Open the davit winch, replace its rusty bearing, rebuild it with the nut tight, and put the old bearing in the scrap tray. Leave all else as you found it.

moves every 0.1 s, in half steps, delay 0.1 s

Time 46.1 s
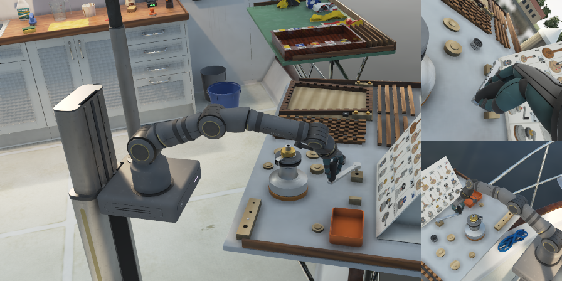C529 R582726595499600500574500567020t512522604i520556605m505555605e490671594

R502530496
R499524497
hold
R498504499
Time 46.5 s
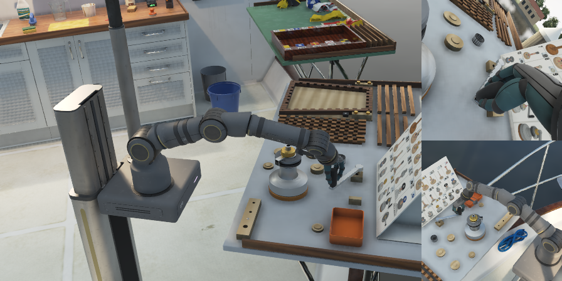C529 R583731595500600500574499567020t513522605i520555605m505555605e490673593

hold
hold
R500498500499500502500
hold
hold
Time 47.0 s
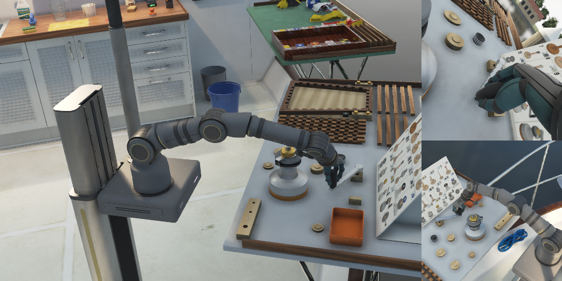C529 R583732594501600501574499567021t513522605i520555605m505554605e490673593

hold
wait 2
R498486499
R498470499
R498458499
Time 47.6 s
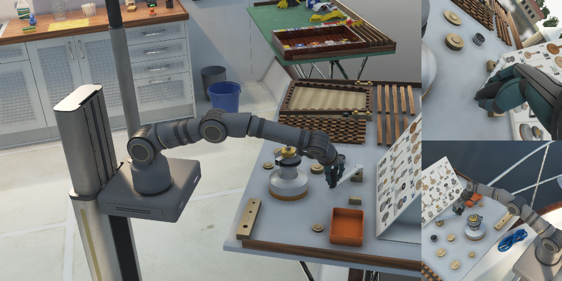C529 R583731595500600501574500567020t513522605i520555605m505554605e490674593

R498456499
R498468499
R501480498
hold
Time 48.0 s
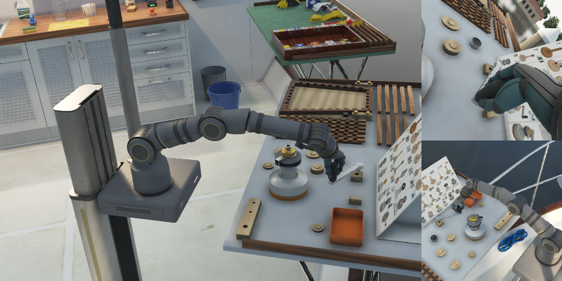C529 R583725595500600500574500567020t513522604i520556605m505555605e490672593

hold
R498496499
hold
hold
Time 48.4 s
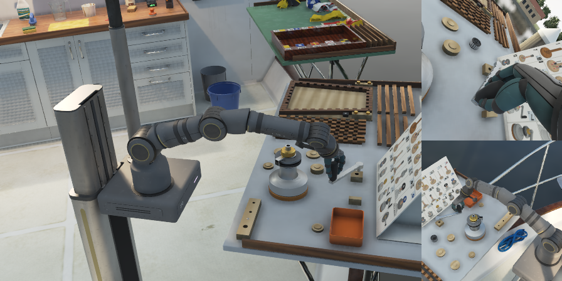C529 R583725595500600500574500567020t513522604i520556605m505555605e490672593

hold
R497508503
R495516507
R495526507
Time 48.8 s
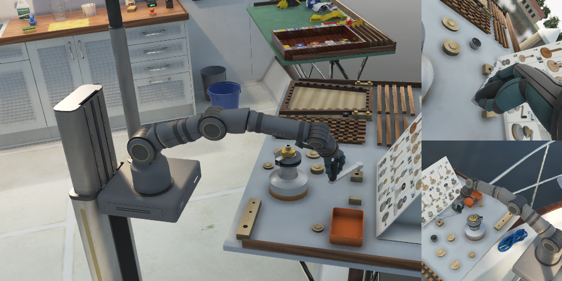C529 R583725595500600500574500567020t513522604i520556605m505555605e490672593

R497528503
R497530501
R498530499
hold
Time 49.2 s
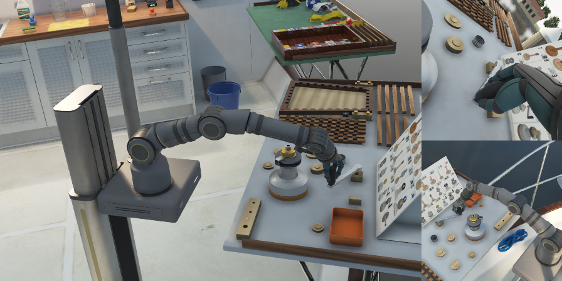C529 R582730595500600500574500567020t513522604i520555605m505554605e489671593

R501512503
Rm500494498
hold
hold
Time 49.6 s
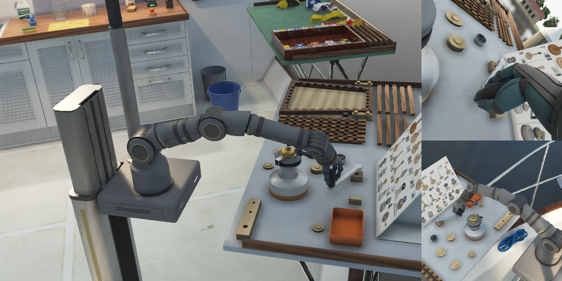C529 R582732596500600500574500567021t513521605i520554605m505554605e490672593

hold
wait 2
R501500498500500500500
hold
hold
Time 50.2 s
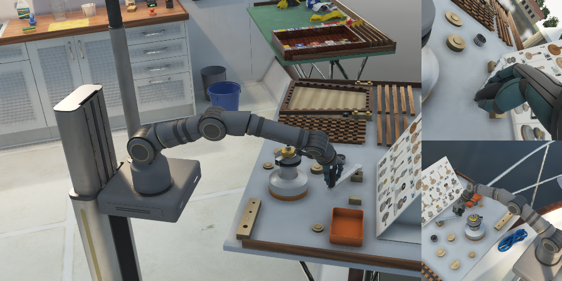C529 R582732596500600501574499567021t513521605i520554605m505554605e490672593

R498500499
hold
hold
hold
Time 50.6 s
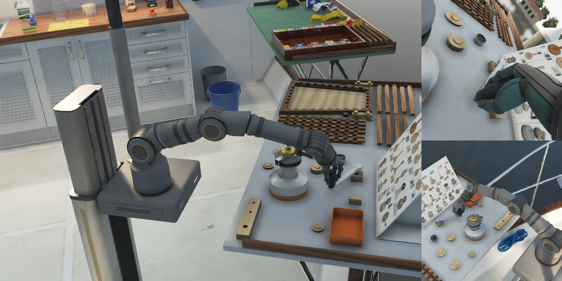C529 R582732596500600501574499567021t513521605i520554605m505554605e490672593

R500484500
R500470500
R500456500
R498456499
R498466499
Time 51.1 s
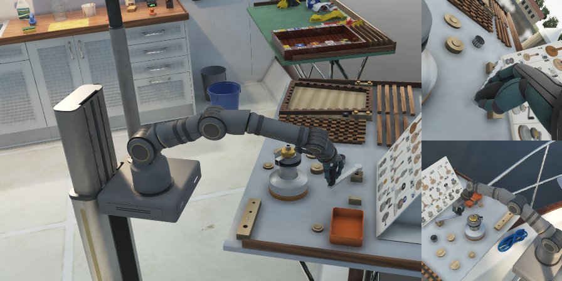C529 R582729596500600501574499567021t513521605i520555605m505554605e489671593

hold
hold
hold
hold
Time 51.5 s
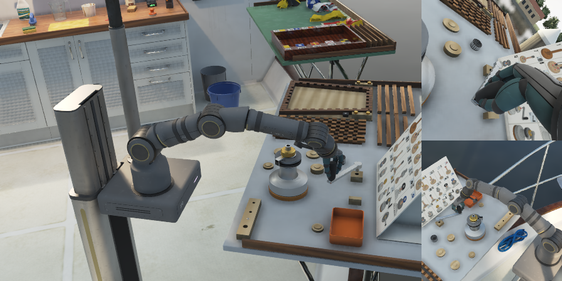C529 R582725596500600500574500567021t513522604i520555605m505555605e489670594

R499506497
R499516497
R499524497
R499526497
R499526497
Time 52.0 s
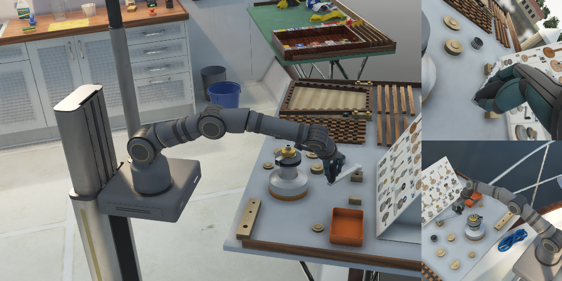C529 R582728596500600500574500567021t513522604i520555605m505555605e489670593

R499526497
R498518499
hold
hold
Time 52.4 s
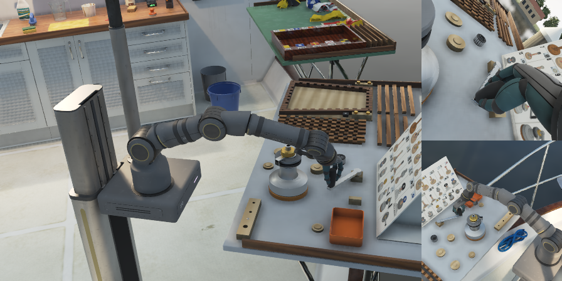C529 R582732595500600500574500567021t513522604i520555605m505555605e490672593

hold
R500506496504498495500
R499516493508496491500
R498524488512494488500
R498526490513494486500
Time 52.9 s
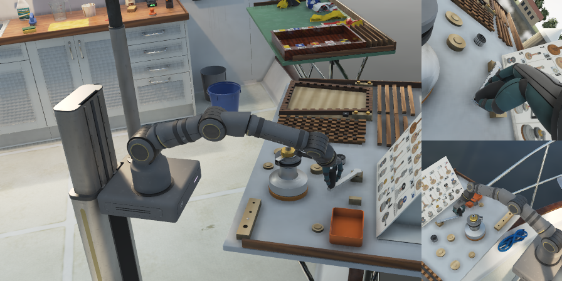C529 R582733595502600502574498568021t513522604i520555605m505555605e489672592

R498526490513494486500t502519495i498489496m500492497
R498526490512494488500
R501518494508496491500
hold
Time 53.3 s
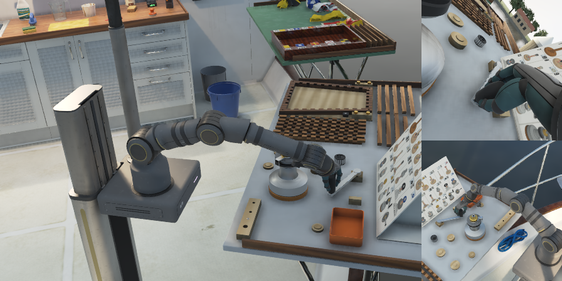C529 R582737594509599509571487570021t513521605i520555605m506554605e488673587

R500502500
R499500502
hold
hold
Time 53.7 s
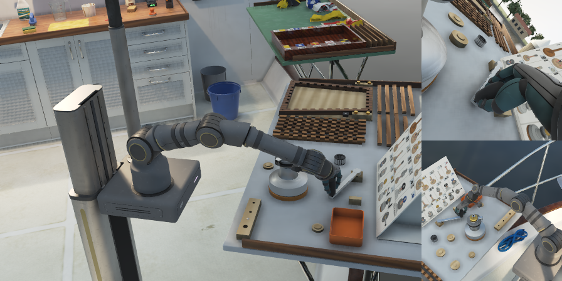C529 R582739593511599511570484570021t513521605i519554605m506554605e488674586

Rt502518495i499493498m499494498
Rt501509499i500503502m500500499
Rt501494502i500516503m500513502
Rt500479501i500527501m499526501
R501500503t499473498i498526498m498531500
Rt500478498i498518497
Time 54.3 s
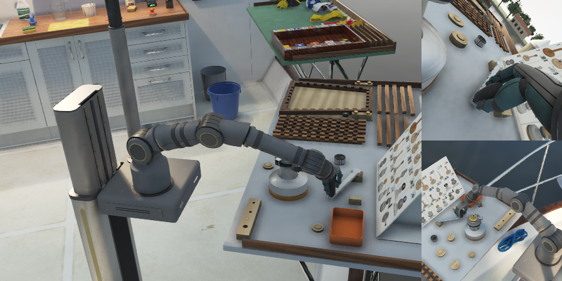C529 R582739593511599511570484570040t514514607i520569608m505565607e488674586

Rt500485497i498511497m499513498
hold
hold
hold
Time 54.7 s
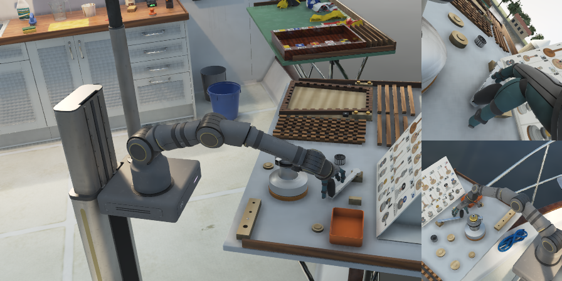C529 R582739593511599511570484570081t513491604i518589604m504588605e488674586

R495468496m500501500
R492438492500502500500
R488410493499508502500
R485404496498516504500
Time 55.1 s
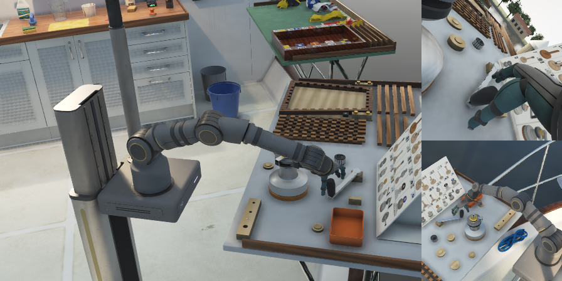C529 R581733593511599511570484570081t513490603i517589604m504590605e487672586

R484414502498528506500
R482428506497538507500
R482440512499544508500
R482444512499548508500
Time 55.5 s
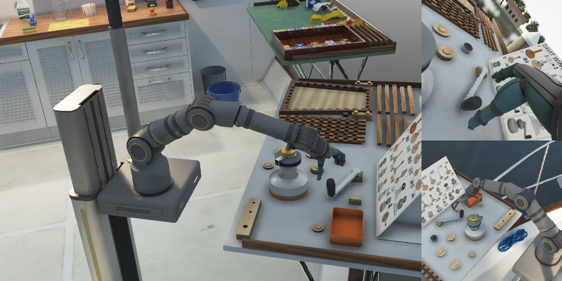C529 R579720593510599508580488558081t513490603i517589604m504590605e482660589

R483446514497548507500
R482446512496550509500
R481450514496548509500
R478452515496548509500
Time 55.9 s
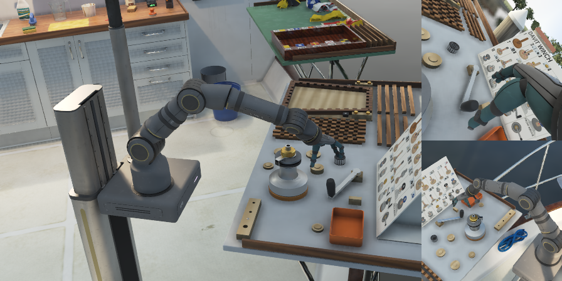C529 R576711595507600504594493534081t513490603i517589604m504590605e476649597

R473456517496548509500
R471460518496550509500t500502501i500498501m500498500
R465464520497550507500t500505501i500497501
R463468521498550506500t500502500i500498500m500497500
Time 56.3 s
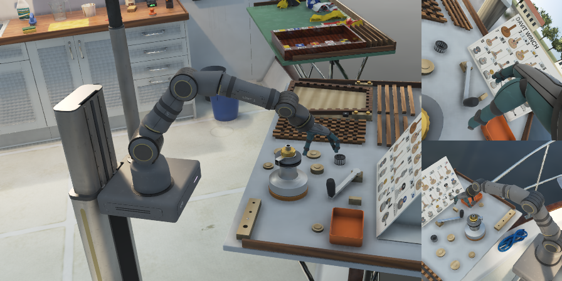C529 R571704598502600501600498507081t513490604i517589604m504589605e470643606

R455474524499550502500t500503501i500497501m500499500
R450478526501550503500t500505501i500496501m500497500
R442484529502550501500t500501500i500496500m500497500
R439488530502550501500t499504500i500496500m500494500
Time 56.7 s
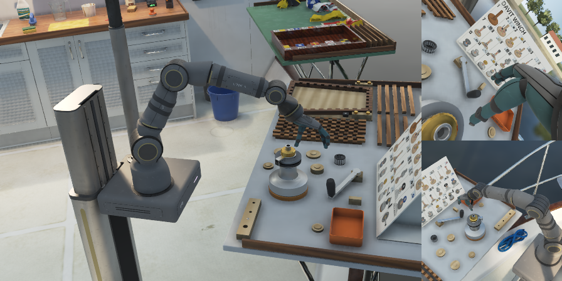C529 R564700602500600500598500479077t513496605i517584606m504586605e462638614

R436494531500550500500t499503499i501497499m500494500
R436496531500550500500t500505500i501496500m500494500
R440498529500546500500t500504500i500495500m500494500e456486520
R450498524500538500500t500503500i500498500m500498500
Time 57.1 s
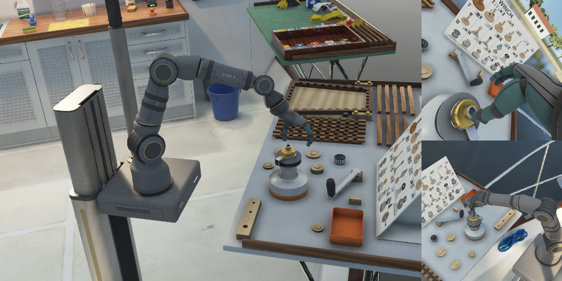C529 R554699607501600500588500453067t513500604i518579605m504579605e453635619

R468498514500526500500t500507500i500496500m500498500
Rt500502500i500498500m500498500
R496500500t500505500i500496500m500497500
Rt500499500i500499500m500498500
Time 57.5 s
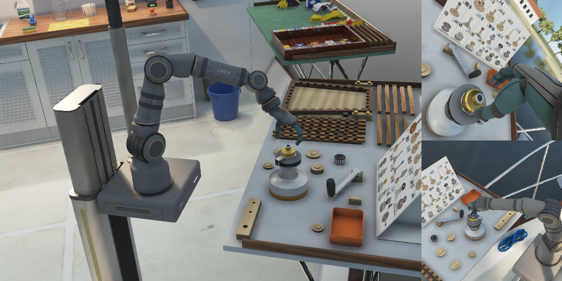C529 R548699610501600500581499441059t513504605i518575605m504576605e449633620

hold
Rt500499500
R499512497
R499536497501498503500
R499556497
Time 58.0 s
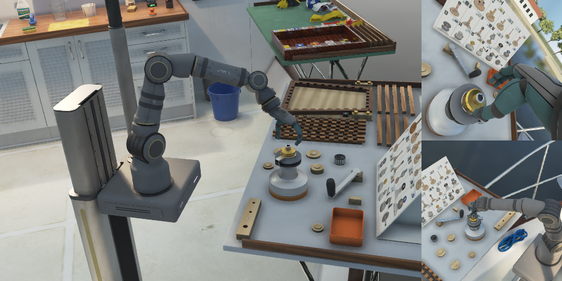C529 R548700610501600500581499441058t513504605i518574605m504575605e449633621

R499564497
R499552497
R499532497
hold
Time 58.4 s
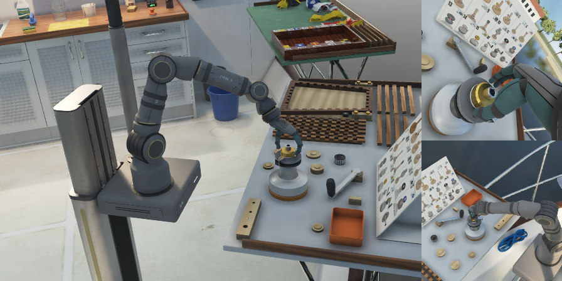C529 R548709610499600500581501442058t513504605i518574605m504575605e452634623

hold
Rt500505500i500495500m500495500
hold
Ri500495500m500495500
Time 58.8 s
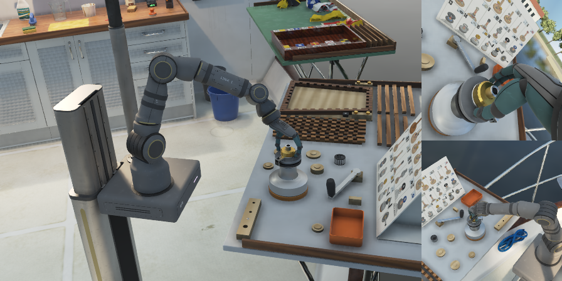C529 R548710610500600500581500442053t513506605i518572605m504572605e452635623

Rt500504500i500495500m500495500
Rt500504500i500495500m500495500
Rt500504500i500499500m500495500
Rt500504500i500501500m499500500
Rt500505500i500496500m500499500
Rt501515498i500489499m500495499
Rt502524495i499482497m501491498
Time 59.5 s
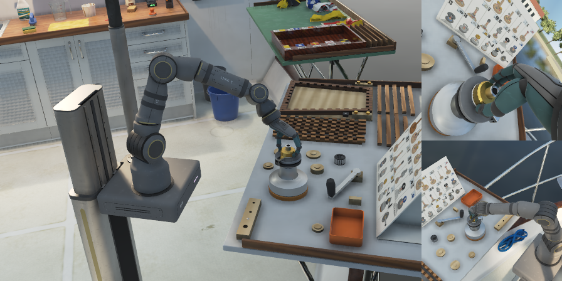C529 R548710610500600500581500442043t513512605i518568605m503567605e452635623

Rt502526493i499481496m500490497
Rt502527493i499480496m500489498
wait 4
R500500500500472500500
R500500500500442500500
R500500500502418501500
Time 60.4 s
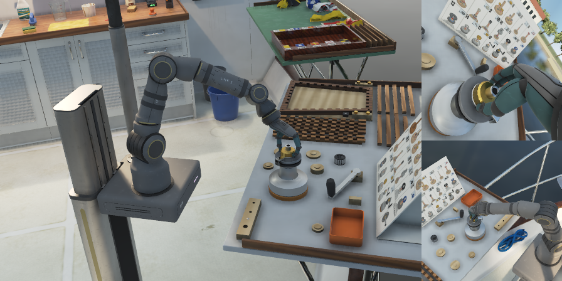C529 R548710610499600500585501447040t513513605i517566605m503565605e452634623

R498500499502408501500
R499500497500408500500
R499500497500406500500
R499500497500408500500
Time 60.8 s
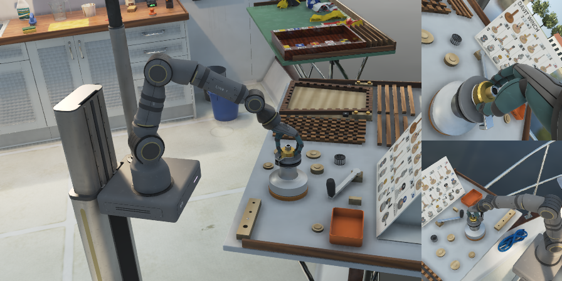C529 R548710610499600500600501494040t513514605i517566605m503565605e450633615

R500500500503406499500
R500500500503406499500t500527492m501490497
R500500500503410499500
R500500500503434499500
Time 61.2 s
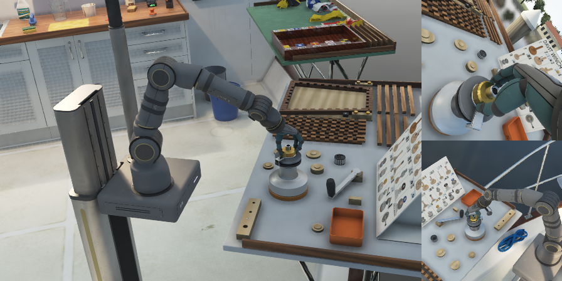C529 R548710610499600499590501544040t513514605i517566605m503565605e454634609

hold
hold
hold
hold
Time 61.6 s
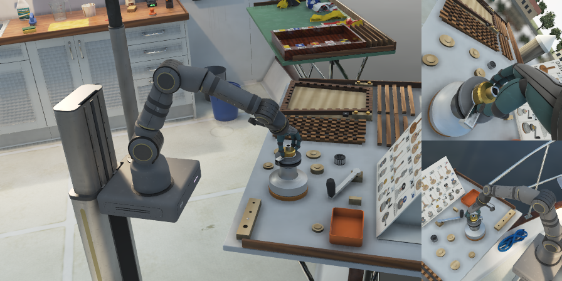C529 R548710610500600500578500563040t512513604i517566605m503565605e458636607

Rt502521495i500485497m501493498
Rt500507499i500495499m500497499
Rt500499500i500501500m500501500
Rt500499500m500501500
Rt500499500i500502500m500502500
Rt500498500i500502500m500502500
Rt500494500i500506500m500506500
Rt501491500i500508500m500509500
Rt501494500i500505500m500506500
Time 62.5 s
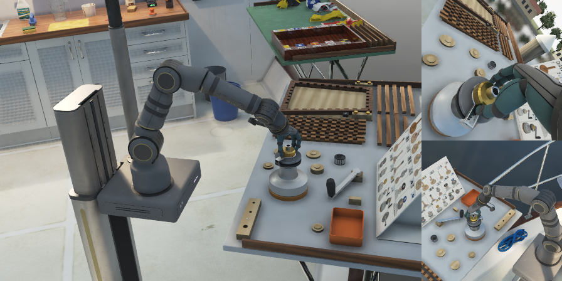C529 R548710610500600500578500563048t512509604i518570605m503569605e458636607

hold
R505498498t500498500i500502500m501502500
R533498494t500497500m501503500
R563498494t500498500i500502500
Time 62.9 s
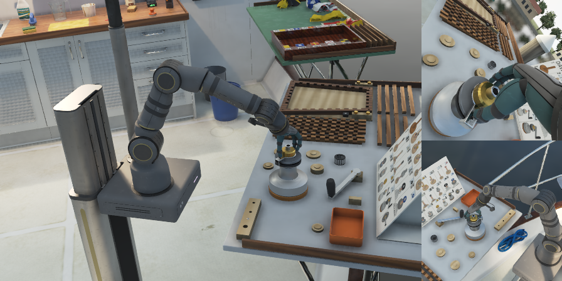C529 R548710610500600500578500563060t512503604i518575606m503575605e458636607

R581500509
R576500530
R547500557
R514498574t503504501
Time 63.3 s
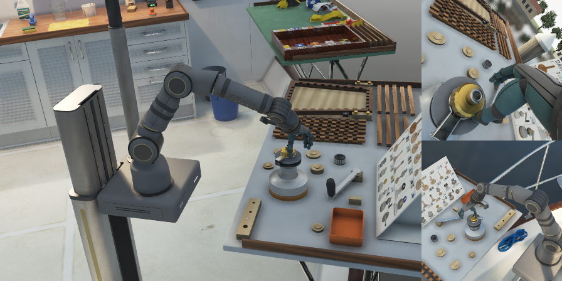C529 R559710610499600500578501563067t511498604i518577606m504578605e467641606

R475498568t505504501
R443498552500500500500t510503501
R426498514t512498501
R425498477t510493500
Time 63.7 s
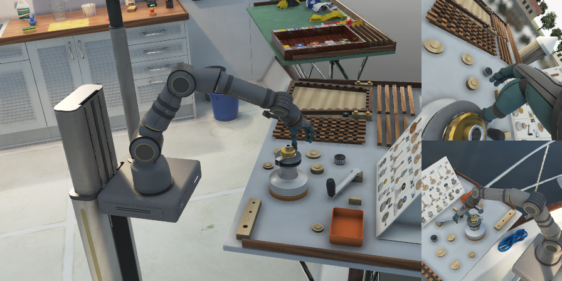C529 R559710621500600500577500564056t508508605i518577606m504578605e466640609

R451498442t505491500
R484498426t501491499
R523500431t498493499
R552500450t495496499e551528493
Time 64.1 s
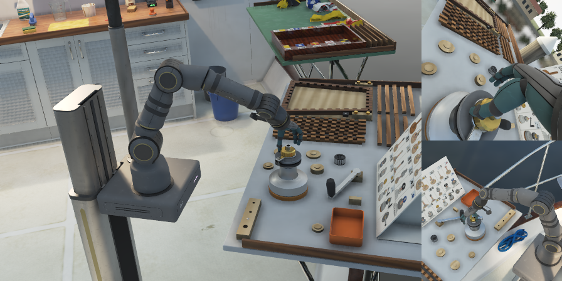C529 R550710616500600500577500563064t520501605i518577606m504578605e459636608

R567500485t493499500
R569500521t492502500
R546498555t494505500
R516498574t498507501
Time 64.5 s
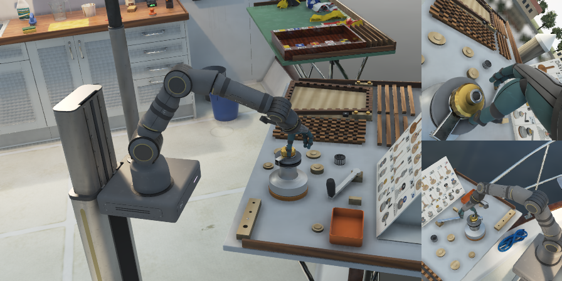C529 R558710610499600500577501563071t512494604i518577606m504578605e467641607

R475498570t502506501
R445498553t508504501
R426498516t513500501
R424500478t514493501
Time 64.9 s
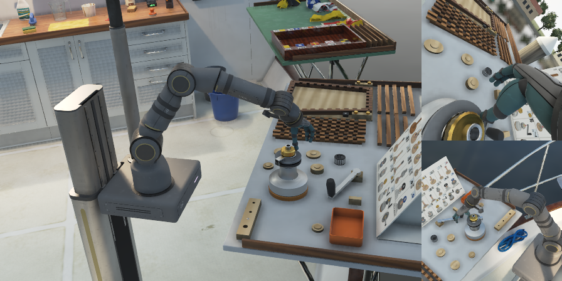C529 R559709621500600500577500564056t503509604i518577606m504578605e466640610

R451502442t509489500
R482500425t503488500
R523500431t498490499
R553500449t495493499
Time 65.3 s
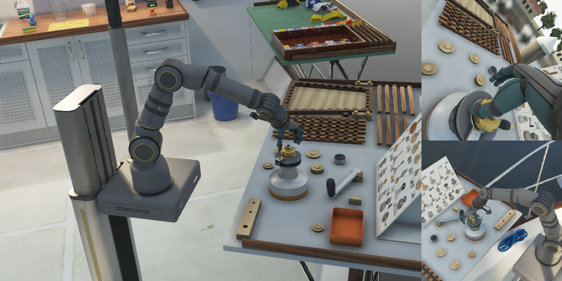C529 R550709616500600500577500563062t521503605i518577606m504578605e459636609

R569500486t494497499
R567500520t493502500
R546498555t494505501
R516498574t497506501
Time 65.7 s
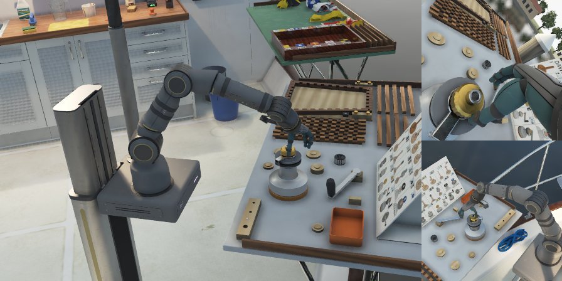C529 R558709610499600500578501563072t513493603i518577606m504578605e467641607

R476498570t502507501
R444498554t508506502
R425500518t514502502
R424502478t515494501
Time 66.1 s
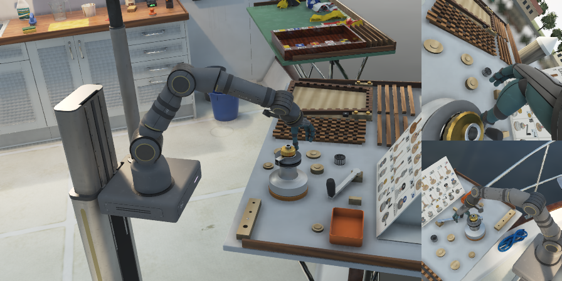C529 R559709621500600500577501564057t502508604i518577606m504578605e466640610

R449502441t510489500
R478500425t504488499
R497500440t499489499
Rt496493499
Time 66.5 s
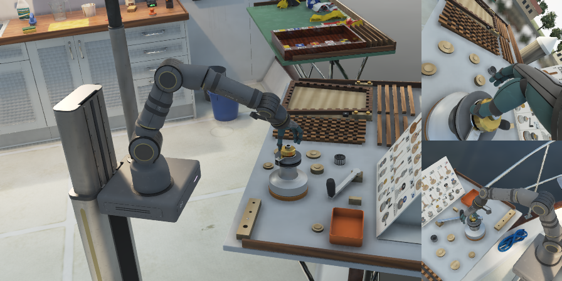C529 R549709616500600500577500563062t521503605i518577606m504578605e459636609

Rt494497499
R499498497t495502500
Rt496504500
hold
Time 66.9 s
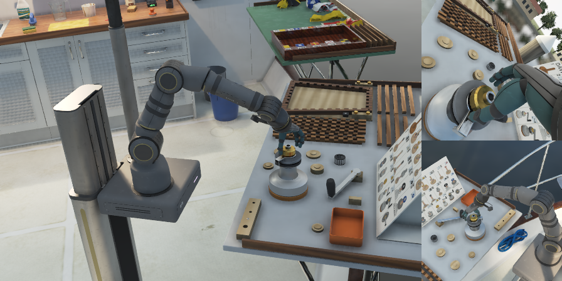C529 R550709612499600500577500563068t515497604i518577606m504578605e460637608

R514500493
R538500483
R559500488t499501501
R570500510
